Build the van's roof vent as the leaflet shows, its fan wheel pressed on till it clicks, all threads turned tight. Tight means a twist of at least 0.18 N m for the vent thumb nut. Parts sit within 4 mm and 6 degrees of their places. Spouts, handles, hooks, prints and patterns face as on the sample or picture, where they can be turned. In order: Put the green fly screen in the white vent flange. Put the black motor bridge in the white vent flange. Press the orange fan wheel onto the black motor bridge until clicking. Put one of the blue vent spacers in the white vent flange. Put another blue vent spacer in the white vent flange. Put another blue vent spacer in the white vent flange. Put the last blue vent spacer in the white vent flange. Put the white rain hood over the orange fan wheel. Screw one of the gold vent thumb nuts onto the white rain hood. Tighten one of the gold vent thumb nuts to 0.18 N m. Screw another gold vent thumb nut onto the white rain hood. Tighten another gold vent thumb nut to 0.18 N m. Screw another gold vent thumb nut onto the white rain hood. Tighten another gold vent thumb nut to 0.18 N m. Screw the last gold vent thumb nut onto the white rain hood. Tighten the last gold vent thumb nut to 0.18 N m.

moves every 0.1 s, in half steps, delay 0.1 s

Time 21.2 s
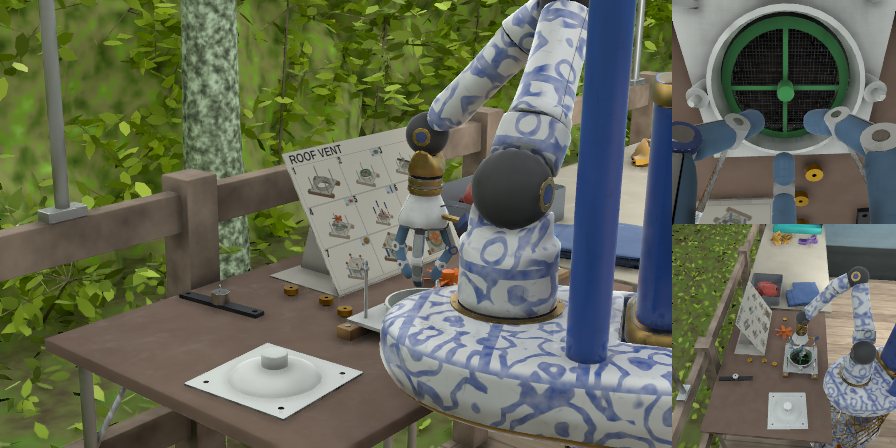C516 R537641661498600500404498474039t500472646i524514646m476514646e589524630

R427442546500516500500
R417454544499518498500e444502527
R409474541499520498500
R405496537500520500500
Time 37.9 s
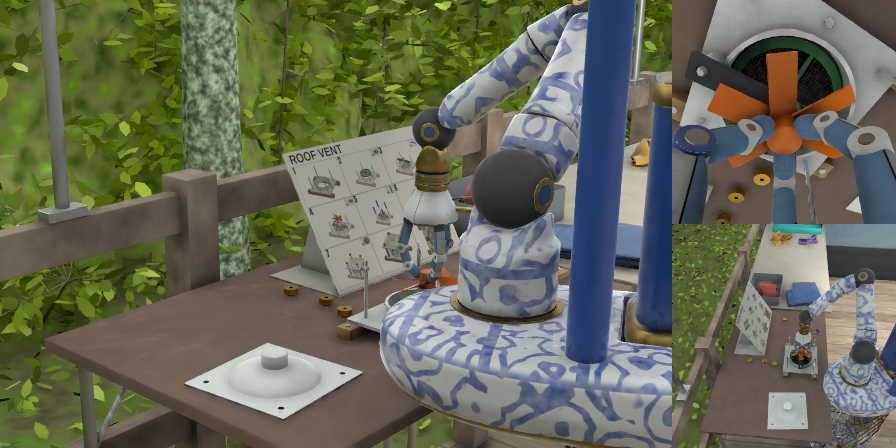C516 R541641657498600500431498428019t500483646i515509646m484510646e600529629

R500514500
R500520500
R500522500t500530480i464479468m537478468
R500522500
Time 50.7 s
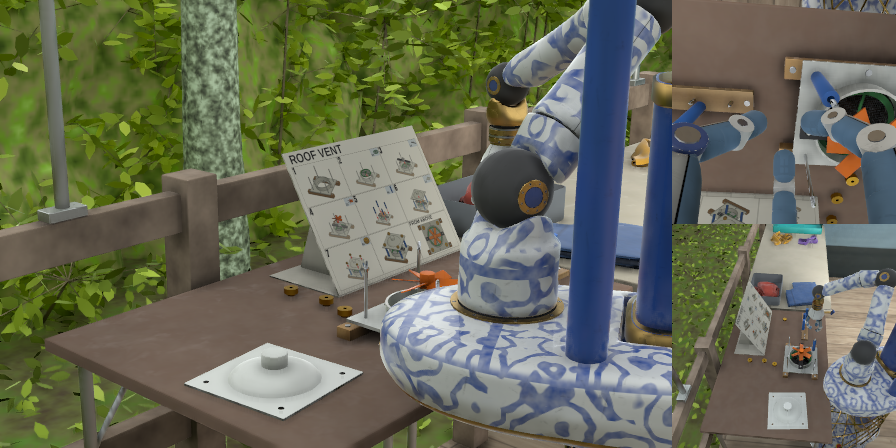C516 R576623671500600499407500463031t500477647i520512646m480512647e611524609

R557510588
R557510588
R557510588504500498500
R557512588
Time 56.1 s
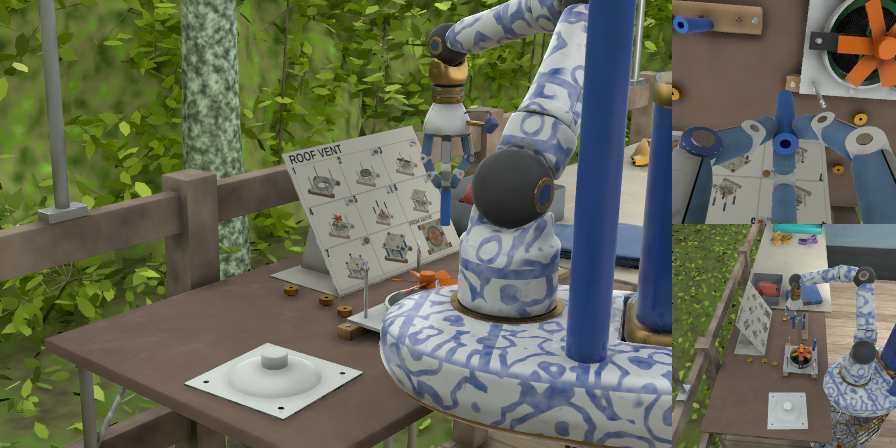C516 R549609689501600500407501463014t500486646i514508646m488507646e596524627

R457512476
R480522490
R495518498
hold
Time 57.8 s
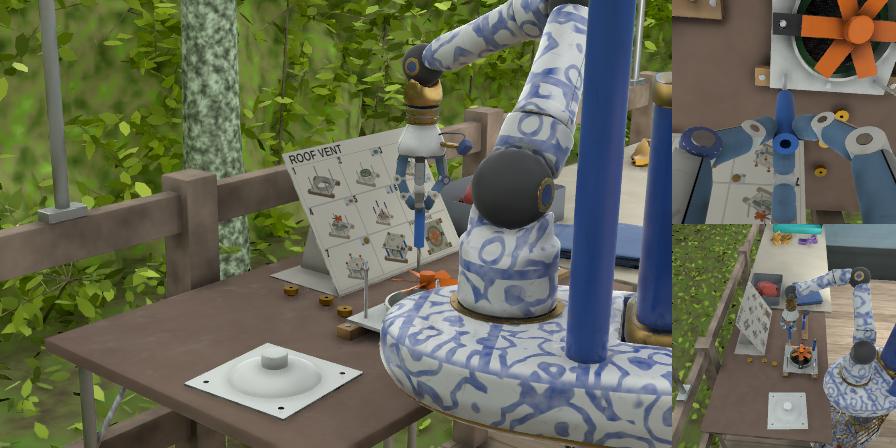C516 R539617684500600500407500463014t500486646i514508646m488507646e592525630

R500532500
R500548500
R497558499
R500560500
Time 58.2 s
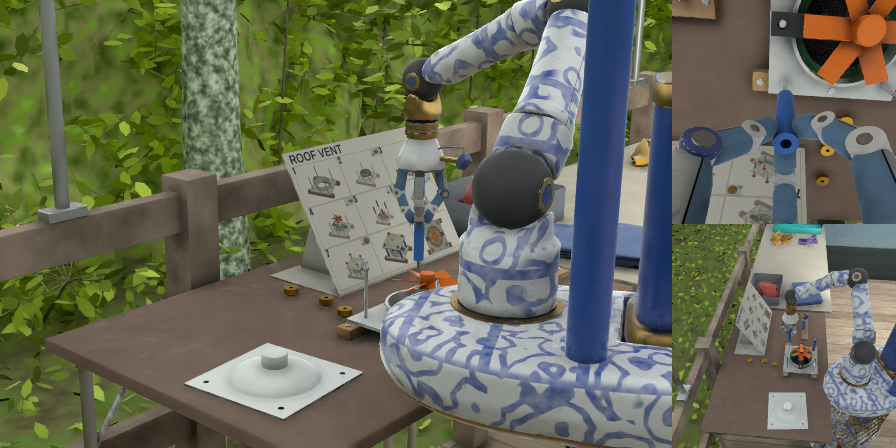C516 R539625684500600500407500463014t500486646i514508646m488508646e593528633

R500562500
R500554500
R500544500
R500530500
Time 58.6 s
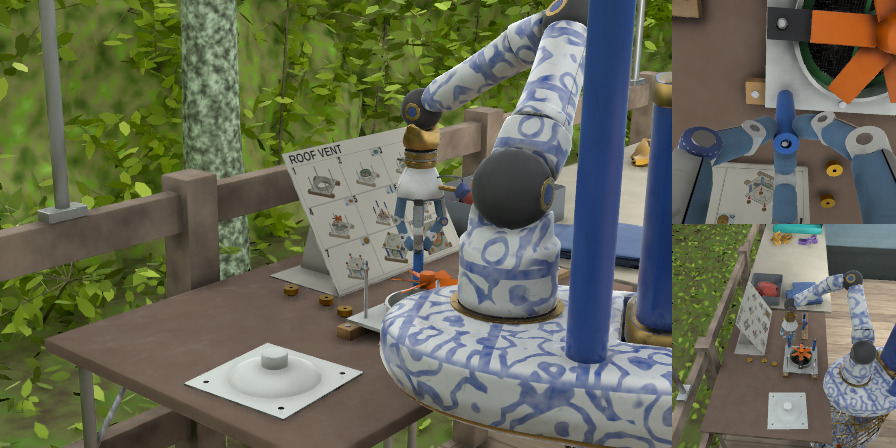C516 R539638684500600500407500463014t500486646i514508646m488508646e592534638

R500518500
R499508498m506496497
hold
hold
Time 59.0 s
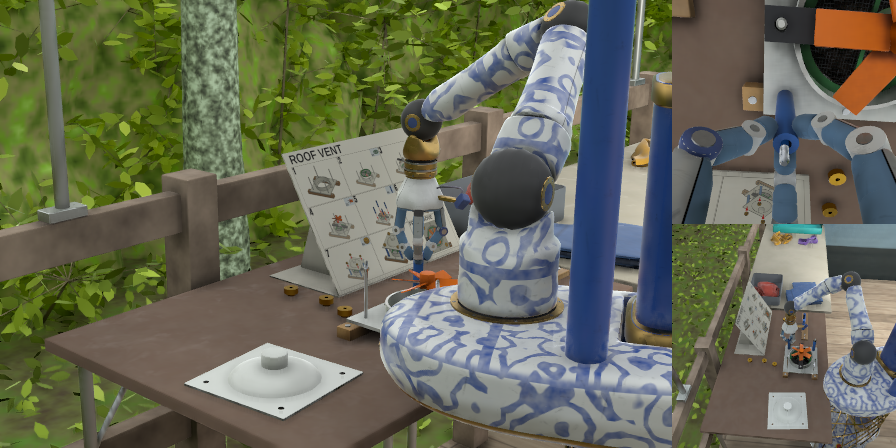C516 R539641684500600500407500463014t500486646i514508646m488508646e592536640

Rt500504499i495497498m505497498
R500498500t500501499i498499499m502499499
R500496500t500499500i501500500m500501500
R500492500t500499500i501501500m499501500
R500474500t500498500i502501500m498501500
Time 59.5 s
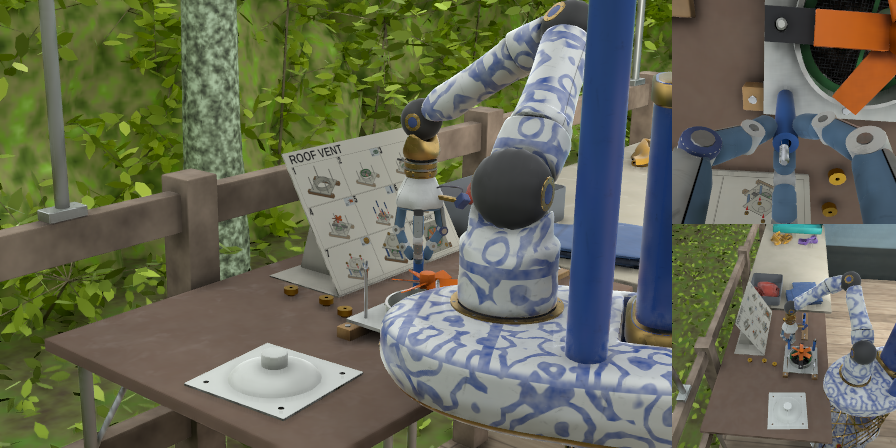C516 R539641684500600500407500463016t500485647i515508647m487508647e592536640

R501456502t500498500i502501500m498501500
R509440505t500494500i505503500m495503500
R520432510t500494500i504503500m494503500
R543442524t500495500
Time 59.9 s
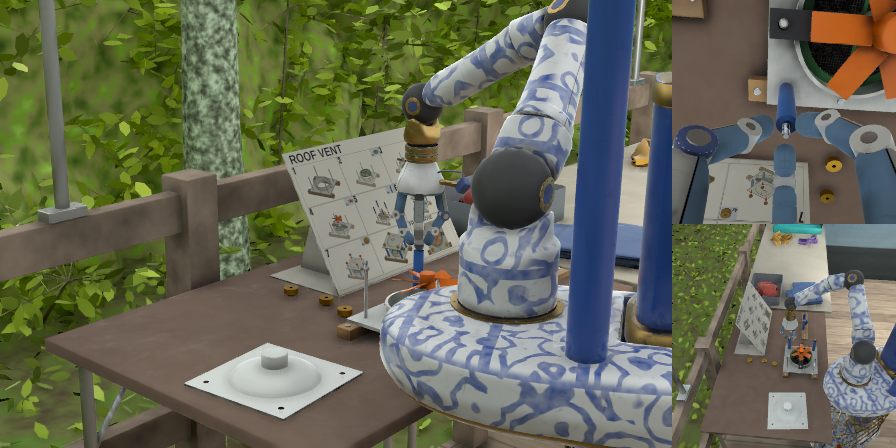C516 R540632684500600500407500463021t500482647i518509647m485510647e593532636

R566462537
R584486546e531510490
R590504550
R591512552
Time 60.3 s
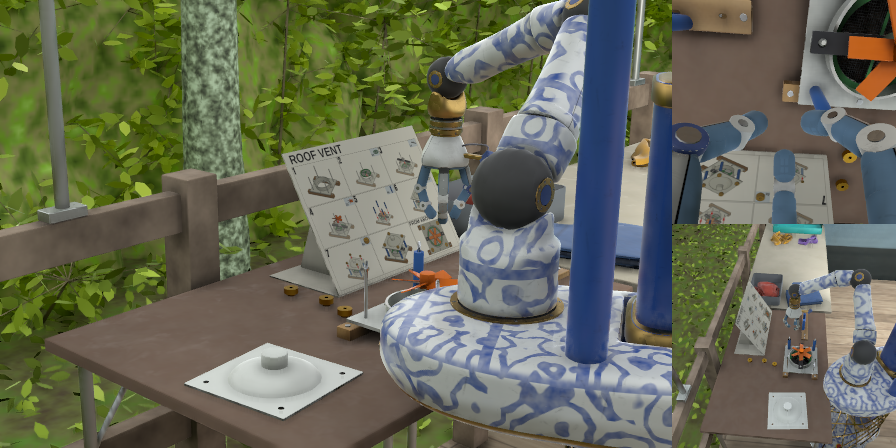C516 R553624692499600500407500463031t500477647i520512647m480512647e599531632

R594512553
R593510551
R593510551
R590512550
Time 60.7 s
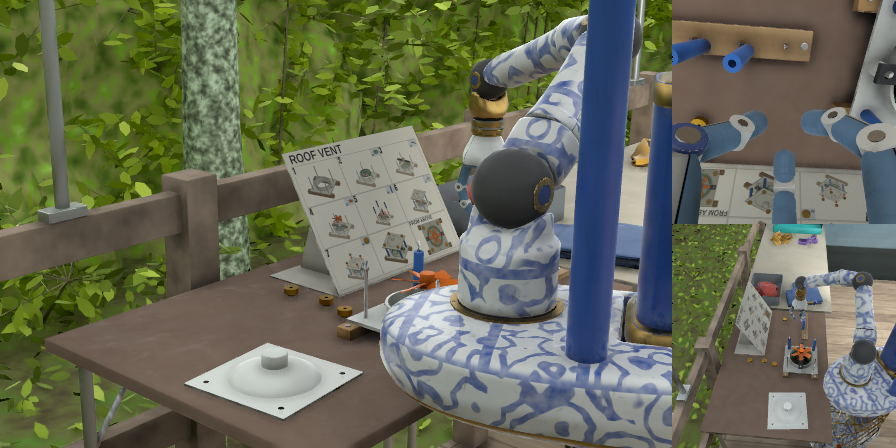C516 R574626703499600500407499463031t500477647i520512647m480512647e606539633

R588516549
R579522544
R564528536
R537534522
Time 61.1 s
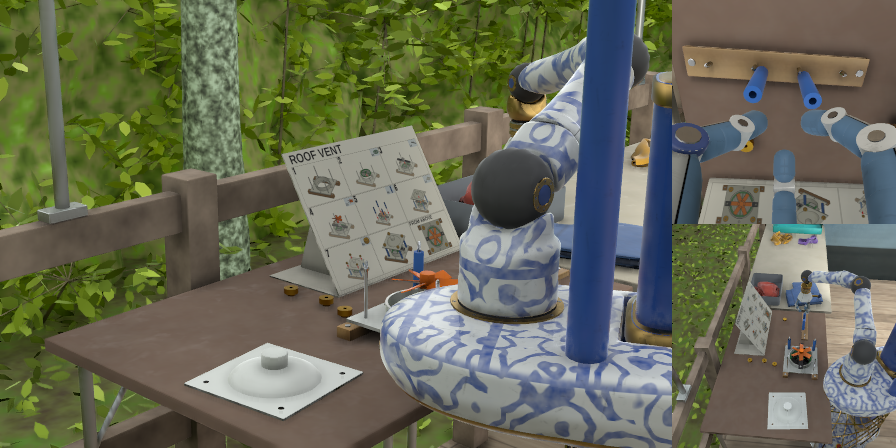C516 R593630713499600499407499463031t500477647i520512647m480512647e610548636

R514536511
R504522503
R500506500
hold
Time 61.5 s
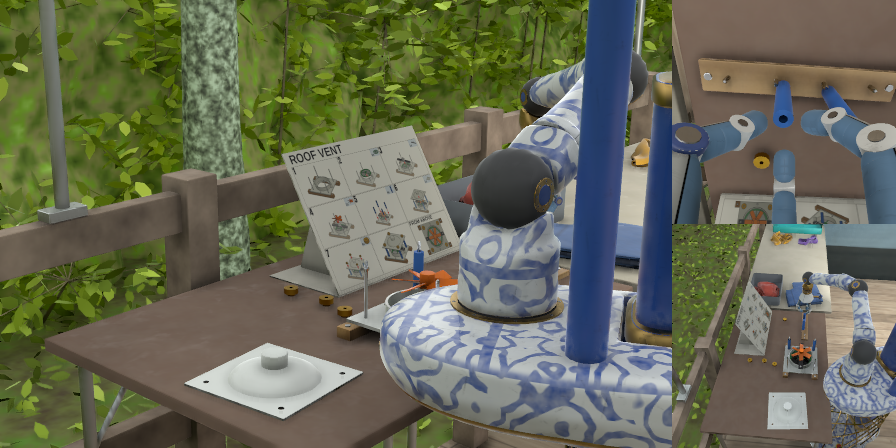C516 R598636716499600500407499463031t500477647i520512647m480512647e611554639

hold
R500520500
R500538500
R498540501
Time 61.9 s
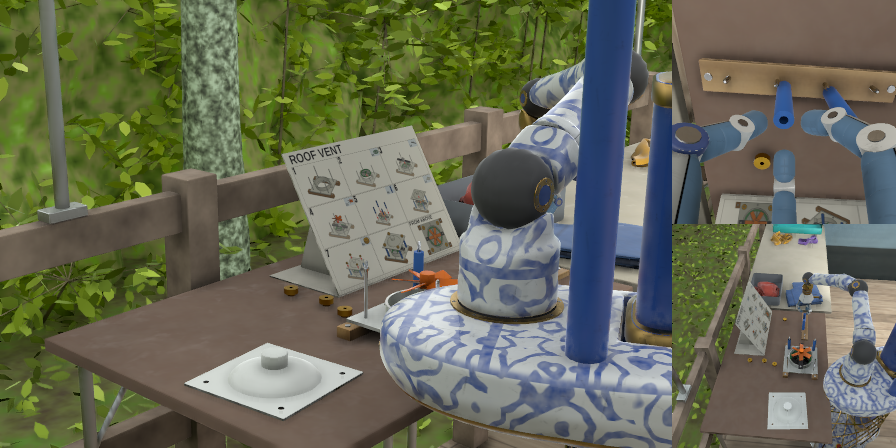C516 R598638716500600500407500463031t500477647i520512647m480512647e611554639

R498530501
R500518500
hold
hold
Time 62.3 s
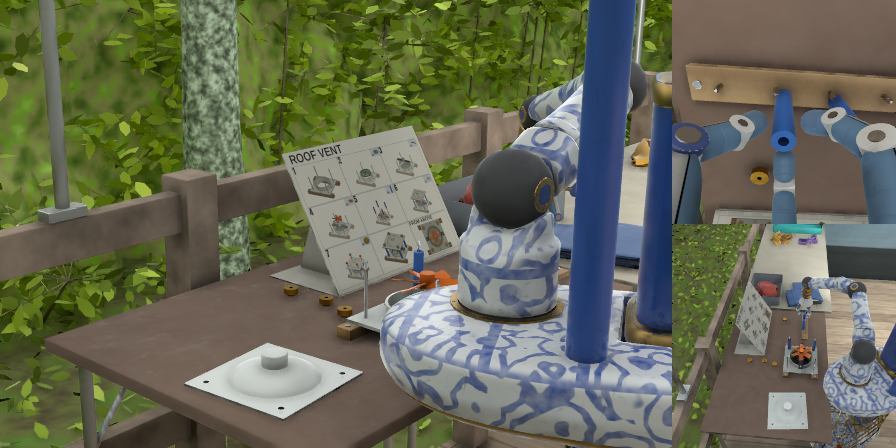C516 R598645716500600500407500463031t500477647i520512647m480512647e611558640

hold
Rt500505500i496498500m505497500
hold
Rt500505500i496498500
Rt500505500i495497500m505497500
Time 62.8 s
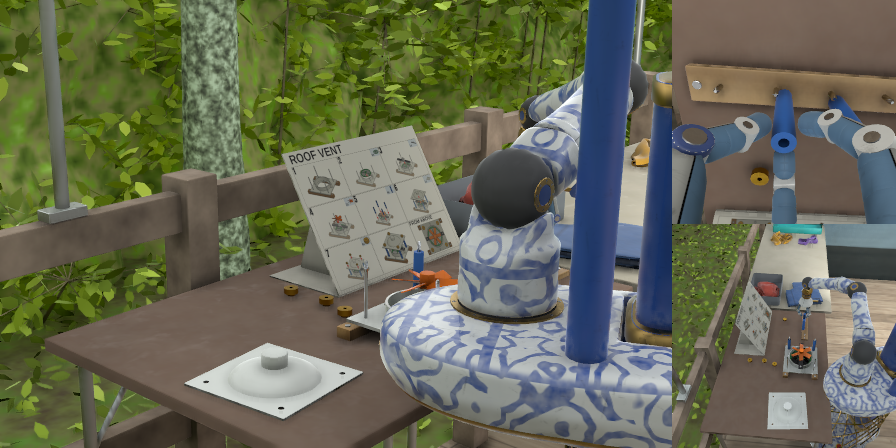C516 R598645716500600500407500463023t500481647i518510647m484510647e611558640

Rt500505500m505497500
Rt500505500i495497500m505497500
Rt500501500i497499500m501499500
Rt500504498i495497497m505497497
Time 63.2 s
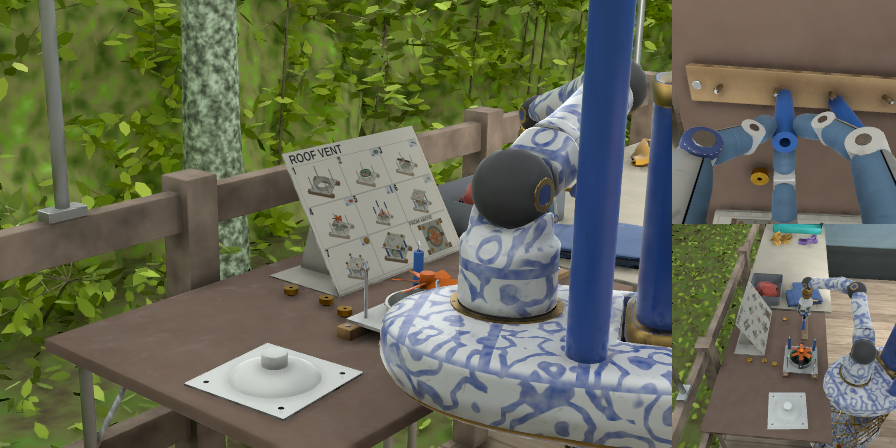C516 R598645716500600500407500463016t500485647i514508647m487508648e611558640

Rt500506497i492495496m508495495
Ri493496496
R499486498t500504498i496497497m505497497
R499464498
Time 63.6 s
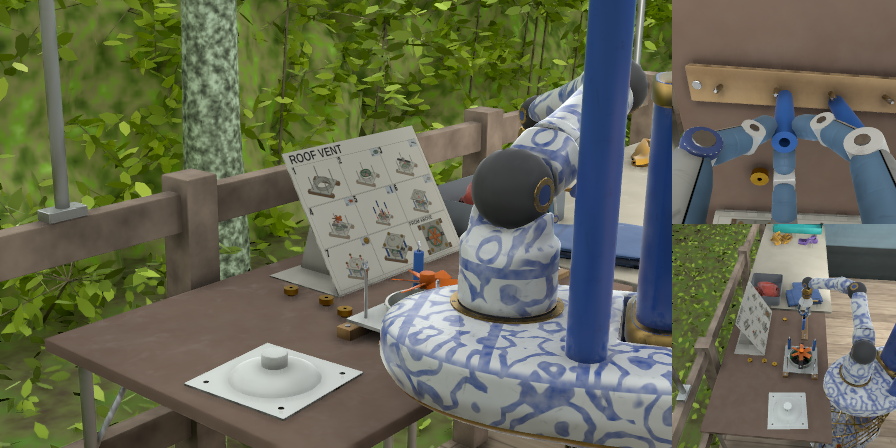C516 R598645716500600500407500463014t500485647i514508647m488507647e611558640

R496438497
R490414494
R477404484e485442478
R462408472t500505498i494497498m505496498
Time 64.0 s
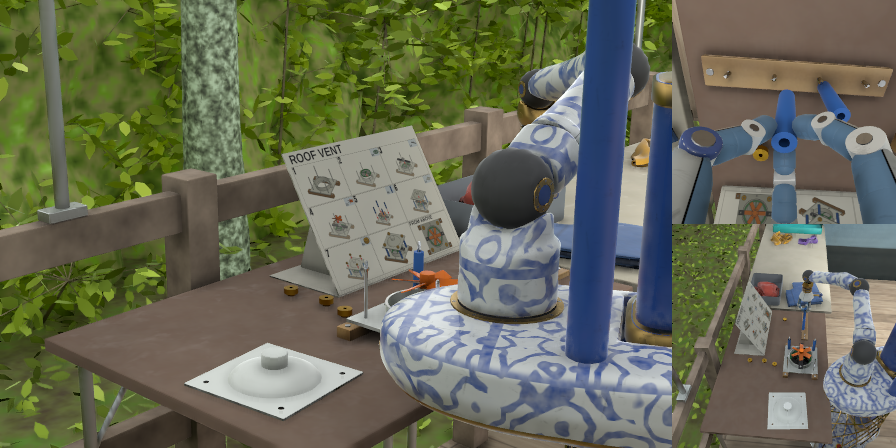C516 R597630715500600501407500463015t500485647i514508646m487508647e611551637

R442426457m506496497
R425452445t500506497i493496497m507495496
R415472439
R413482438
